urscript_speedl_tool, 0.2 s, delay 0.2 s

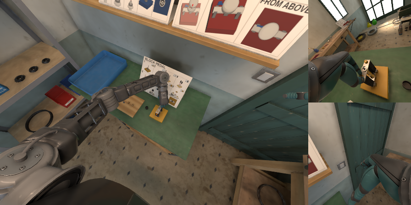R 415 234 133, 0 82 57, 100 0 -1, 96, tips 15 -12 123, 21 106 124, 4 106 125, -13 107 122. L 54 706 324, 0 100 0, -20 0 98, 1, tips 16 -36 124, 16 -58 124, 7 -45 63, -10 -43 56. Base. Head 31 64. Camera 846, 0 90 44, 100 0 0

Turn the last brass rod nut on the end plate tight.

speedl(in_tool([0.000, 0.000, 0.000, 0.00, 0.00, 0.00]), a=5) # right
rq_move(0) # right
set_thumb([0.000, 0.000, 0.000]) # right
set_index([0.000, 0.000, 0.000]) # right
set_middle([0.000, 0.000, 0.000]) # right
set_ring([0.000, 0.000, 0.000]) # right
speedl(in_tool([0.001, -0.001, 0.003, -0.02, 0.00, -2.14]), a=5) # left
rq_move(250) # left
set_thumb([0.000, 0.000, 0.000]) # left
set_index([0.000, 0.000, 0.000]) # left
set_middle([0.000, 0.000, 0.000]) # left
set_ring([0.000, 0.000, 0.000]) # left
set_base([0.000, 0.000, 0.00])
set_head([0.00, 0.00])
